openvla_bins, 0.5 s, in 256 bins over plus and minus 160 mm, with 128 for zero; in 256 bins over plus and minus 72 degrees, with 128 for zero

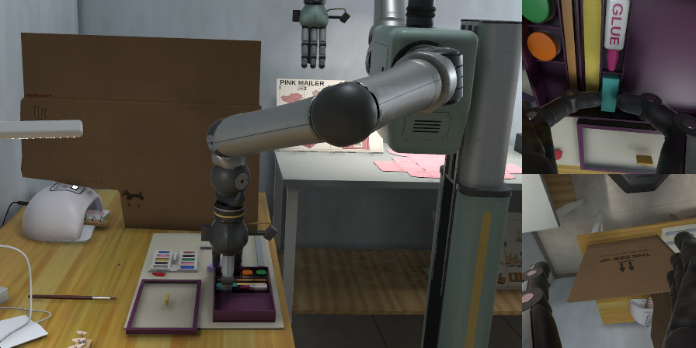R 139 -313 1649, -3 96 26, -2 26 -96, 126, tips 0 -75 145, 23 74 147, 0 74 147, -23 74 147. L -69 227 1221, -5 95 30, 6 30 -95, 14, tips 0 17 129, 23 -90 138, 0 -14 130, -23 -91 138. Base. Camera 565, 3 -96 -27

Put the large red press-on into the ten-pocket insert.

128 128 128 128 128 128 255 128 128 128 128 128 128 128 128 128 128 128 128 128 113 124 128 128 128 29 128 128 128 128 120 123 128 128 128 128 121 123 128 128 128
